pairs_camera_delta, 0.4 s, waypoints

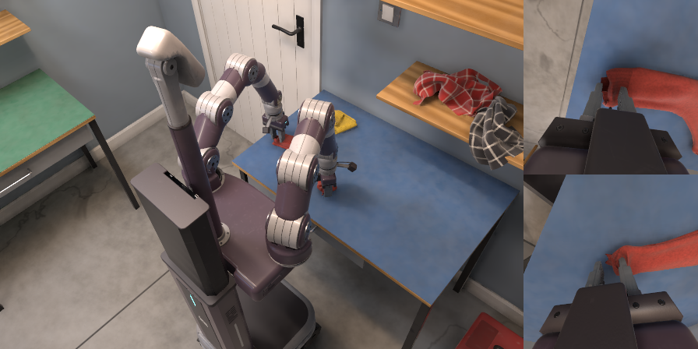R 240 55 1605, 12 61 78, -10 -77 62, 30. L 67 -156 1810, 14 60 79, 83 36 -42, 30. Base. Camera 2066, -9 -64 -76

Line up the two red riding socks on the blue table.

R: position x=+1 y=+12 z=-11 rotation rx=+0.1 ry=+0.1 rz=+0.0 | L: position x=-19 y=-9 z=+9 rotation rx=+0.1 ry=-0.1 rz=+0.0 | base forward=+0 left=+0 turn_left=+0.0
